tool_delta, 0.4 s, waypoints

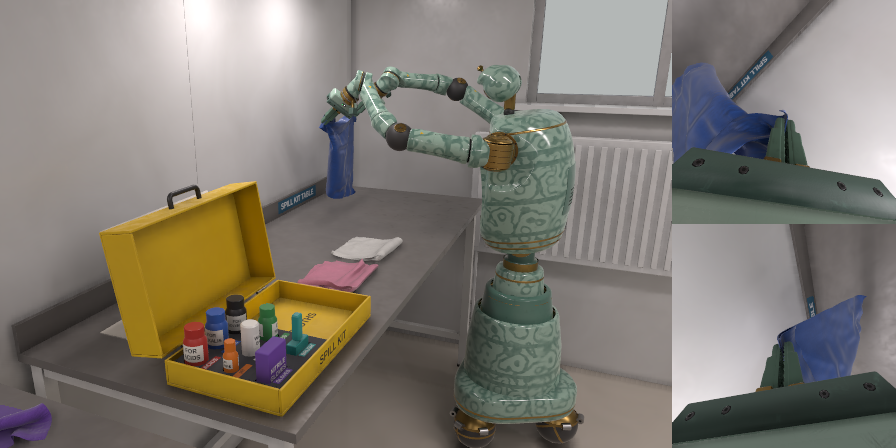R 81 274 2455, -66 68 32, 61 73 -30, 3. L -42 274 2201, -66 68 31, -75 -59 -29, 2. Base. Camera 667, 0 30 96, 100 1 0

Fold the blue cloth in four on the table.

R500500500500500500497 L500500500500500500498 B500499500
